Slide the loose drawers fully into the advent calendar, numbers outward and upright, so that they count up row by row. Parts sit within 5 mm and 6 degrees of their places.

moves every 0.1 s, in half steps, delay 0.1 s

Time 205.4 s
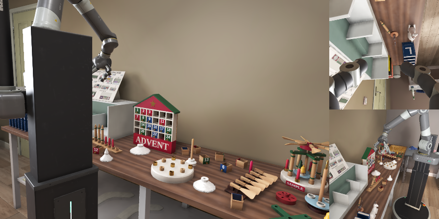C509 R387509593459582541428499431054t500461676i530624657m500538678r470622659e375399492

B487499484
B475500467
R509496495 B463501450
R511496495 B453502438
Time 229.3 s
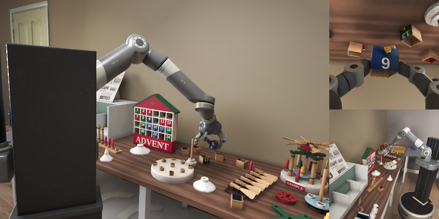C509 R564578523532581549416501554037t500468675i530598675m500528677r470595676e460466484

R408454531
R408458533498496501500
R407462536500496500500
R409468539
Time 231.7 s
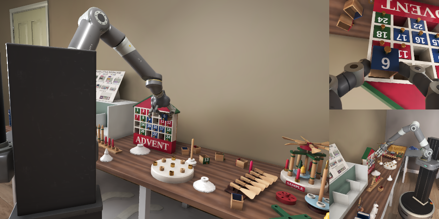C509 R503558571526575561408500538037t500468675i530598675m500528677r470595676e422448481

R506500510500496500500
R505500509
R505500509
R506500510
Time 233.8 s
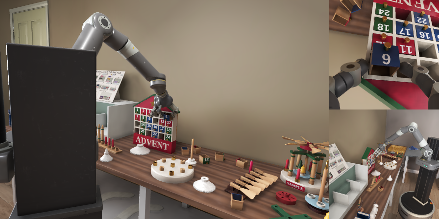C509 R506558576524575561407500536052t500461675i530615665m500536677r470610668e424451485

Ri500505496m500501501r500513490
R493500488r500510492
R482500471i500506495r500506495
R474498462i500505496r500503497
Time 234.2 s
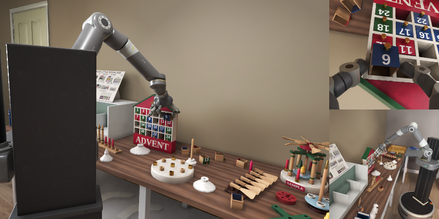C509 R504558573524575561407501536053t500461675i530619662m500537678r470623658e423449482

R471498464i500505496
R468504478500498500500i500505496r500501499
R466508495
R472506512500496500500
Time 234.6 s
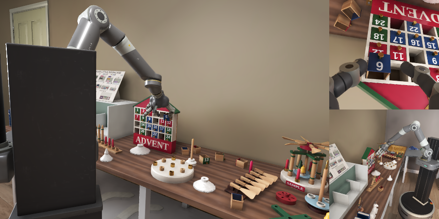C509 R497559569524575562406500535053t500461675i530624658m500537678r470624657e421445477

R482504525
R498502532498498501500
R514500534
R521498534
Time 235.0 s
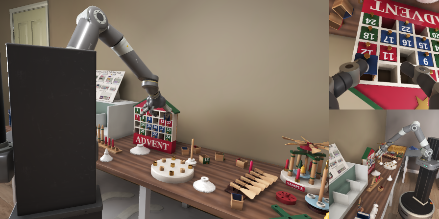C509 R496559575522575562406501533053t500461675i530625657m500537678r470624657e420448481

R521498530
R515496524
R509498515
R505500509
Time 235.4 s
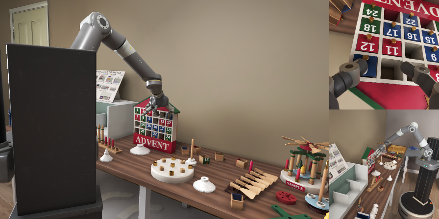C509 R500559580522576561406500534052t500462675i530625657m500537678r470624657e422451485

Rt500499501
Rt500498501
hold
Rt500496502m500501500
R491500494t500492502m500504500
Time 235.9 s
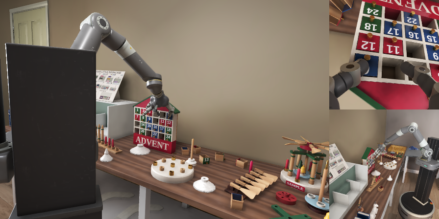C509 R500559580523576561406500534052t500462675i530625657m500537678r470624657e421451485

R475504478500496500500t500491502
R448512469499490498500t500495500e483480475
R421516471499482498500t500499499
R406522480497478499500t500501499
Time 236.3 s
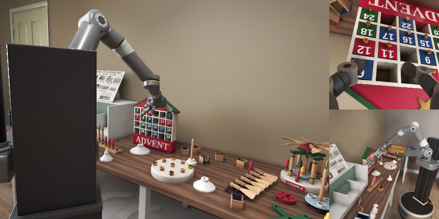C509 R489561574519576563404501527062t500455677i530625657m500541678r470624657e418447480

R399526489497474499500
R395530494497472499500t500501500
R394530495494472499500
R395530497494472499500
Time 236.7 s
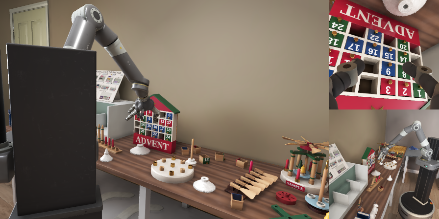C509 R469566573509577564401503510061t500456676i530625657m500541678r470624657e414444477

R397530497497472499500
R398530499497472499500
R397530500494472499500
R397532500494472499500
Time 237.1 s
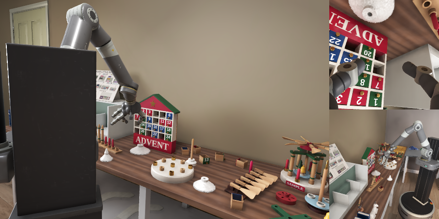C509 R446573572497579562401504489061t500457676i530625657m500541678r470624657e409445477

R397532500496472498500
R398530502496472498500
R397530505496472498500e466514514
R397530505495470496500e463518516
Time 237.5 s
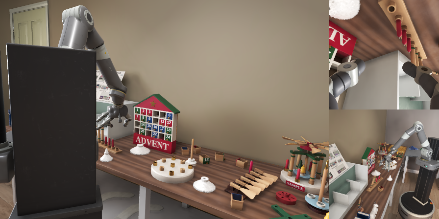C509 R420581573484581557406506465061t500457676i530625657m500541678r470624657e402447479

R396530507493470497500
R398528509493472497500
R398530509494472494500
R399532511496472493500
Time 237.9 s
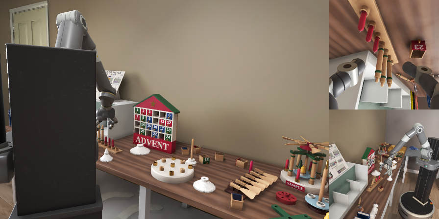C509 R400586574477584549415507448061t500457676i530625657m500541678r470624657e395451483

R398534513496472493500
R411540515495476496500
R427546515496482498500
R452544513499488498500
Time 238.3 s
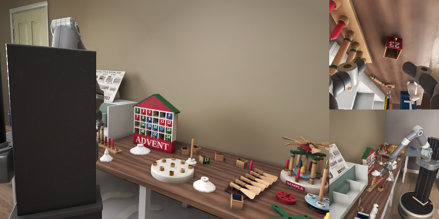C509 R379595577472587541427509432061t500457676i530625657m500541678r470624657e386459489

R475536513
R491522508
R498508504
hold
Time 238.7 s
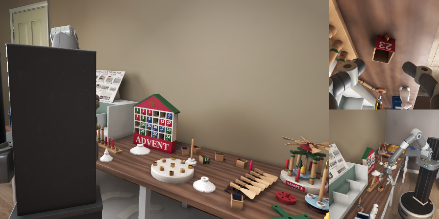C509 R373602579471587540430509429061t500457676i530625657m500541678r470624657e385463492

hold
R502500499
hold
R498514504
R493536511t500502500m500498500
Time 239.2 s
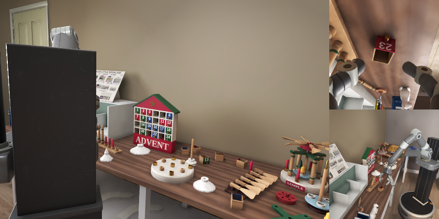C509 R373602579471587540430509429061t500457676i530625657m500541678r470624657e384464493

R490550518t500503499i500499501m500495499r500499501
R490552518t500501500i500500499m500499500r500501500
R491542515500500500500t500504499i500499500m500495499r500500501
R493534511t500501500i500501499m500499500
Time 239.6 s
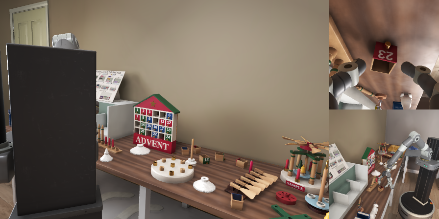C509 R371613582471587540430509429057t500458676i530623658m500538678r470625656e383473499

R493520507t500503499i500501500m500495499
Rt500501500i500501500m500501500r500500499
Rr500502498
Rm500500501r500502498
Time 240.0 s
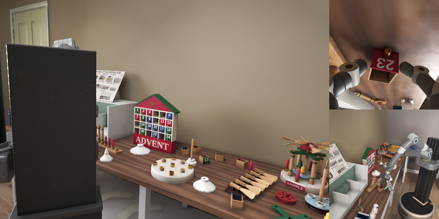C509 R370616584471587540430509429052t500461675i530625657m500536677r470622660e382475500

Rt500509501m500490501
Rt500511500m500489500
Rt500511500m500488500
Rt500501500m500496499
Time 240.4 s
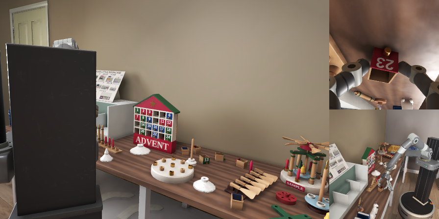C509 R370616584471587540430509429041t500466676i530624657m500531679r470621660e382475500

Rt500512496i500498502m500478492r500501499
Rt500523491i500494505m500462483r500497502
Rt500530488i500491508m500455478r500493505
Ri500492507r500493506
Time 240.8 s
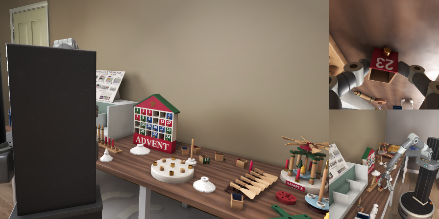C509 R370616584471587540430509429038t500468675i530619662m500529678r470615665e382475500

Rt500530489i500492506m500455478r500496503
Ri500493505r500498501
Ri500495503r500498501
Ri500499501r500496502
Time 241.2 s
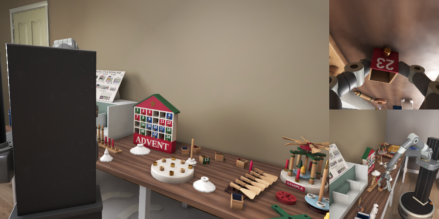C509 R370616584471587540430509429037t500468675i530607671m500529678r470609669e382475500

Rr500494503
Rr500494504
R501500502r500493504
hold
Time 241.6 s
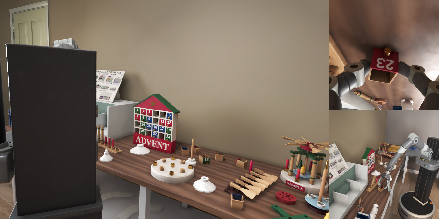C509 R370616584471587540430509429037t500468675i530607671m500529678r470603673e382475500

R501500502r500498501
Ri500501499r500498500
hold
Rr500498501
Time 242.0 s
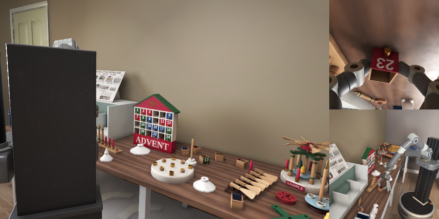C509 R370616584471587540430509429037t500468675i530606672m500529678r470599675e383475501

R502494499r500496502
R504474500500502500500
R512454497500504500500
R534436493499510498500
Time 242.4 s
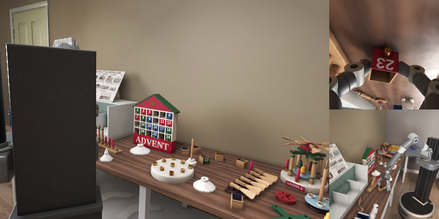C509 R372611584471587540429509430037t500468675i530603673m500529678r470595676e383471498

R558432488499518498500
R578438482499526498500
R592448478497530499500e516456464
R597458478497530499500
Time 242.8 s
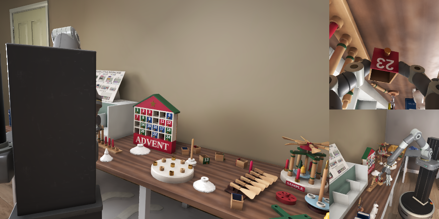C509 R388598580479588544418509444037t500468675i530603673m500529678r470594677e387460490

R600466479499532498500
R602472479499532498500
R603478481497532499500
R605486480497530499500
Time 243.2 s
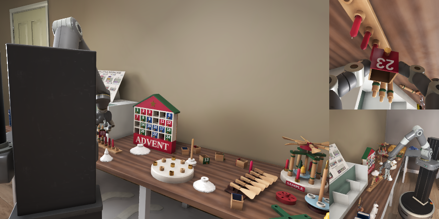C509 R408592576489588546408509462037t500468675i530603673m500529678r470594677e392454486

R605492480499530498500
R606500482499528498500
R606506482500528500500
R607508483502530499500
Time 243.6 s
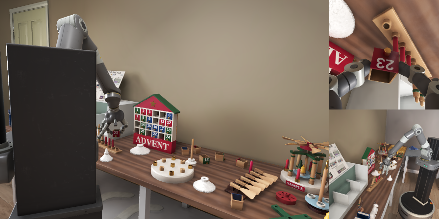C509 R431590572500588547402508484037t500468675i530603673m500529678r470594677e399453487

R607508483502532499500
R604508485502532499500
R606510489502532499500
R607510491502532499500
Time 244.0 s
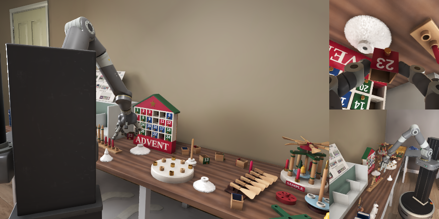C509 R455592569511588547401509508037t500468675i530603673m500529678r470594677e406456491

R606510493502532499500
R605506503502532499500e523530530
R601506515501528497500
R584506533501518497500
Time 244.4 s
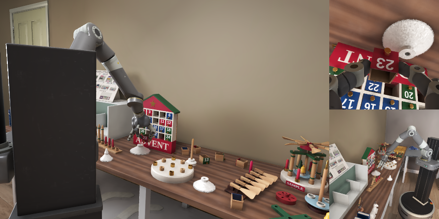C509 R481595569523587543406509533037t500468675i530603673m500529678r470594677e412463497

R563504541502510499500
R539500540
R521498530
R507498515
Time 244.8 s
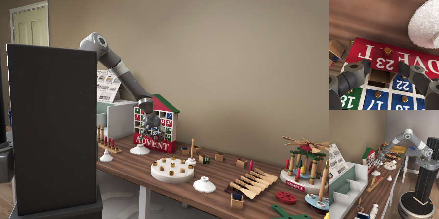C509 R491595577525587542408509538037t500468675i530603673m500529678r470594677e415470503

hold
hold
hold
R500500500500502500500
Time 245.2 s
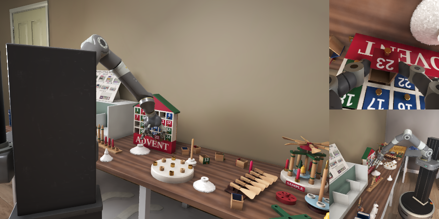C509 R492595578526587542408509538037t500468675i530603673m500529678r470594677e415470503

hold
R499498503503502501500
R500498507504502502500
R502498508
